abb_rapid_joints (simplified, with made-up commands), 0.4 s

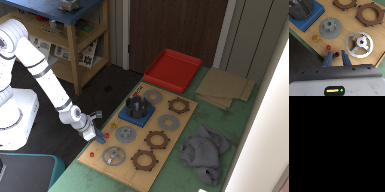R joints 24 22 129 81 21 63, 539 -123 46, 51 17 -84, 30 -95 0, 30. Torso joints 392. Base. Camera 683 -1056 1188, 3 73 -68, 100 1 5
MoveAbsJ [23.8,21.9,128.9,80.8,21.4,63.3], v10, fine, tool0;
g_MoveTo 30.3;
Set_torso [392.0];
Set_base [0.0,0.0,0.0];

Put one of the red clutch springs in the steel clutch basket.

MoveAbsJ [23.8,24.1,129.1,87.3,21.2,56.4], v80, fine, tool0;
